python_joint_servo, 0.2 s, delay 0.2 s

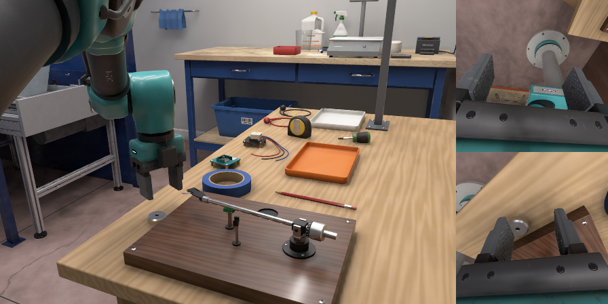R joints -27 69 68 -22 55 -22, 722 90 53, 0 -1 -100, 90 -44 1, 56. L joints -7 17 105 -22 62 19, 551 307 318, 0 0 -100, 0 -100 0, 94. Camera 147 -335 374, 85 41 -34, 42 -91 -2
right.servo_j([-0.475, 1.201, 1.183, -0.391, 0.961, -0.378])
right.gripper.move(0.056)
left.servo_j([-0.130, 0.301, 1.834, -0.392, 1.087, 0.328])
left.gripper.move(0.094)

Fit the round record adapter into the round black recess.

right.servo_j([-0.468, 1.115, 1.377, -0.423, 0.860, -0.691])
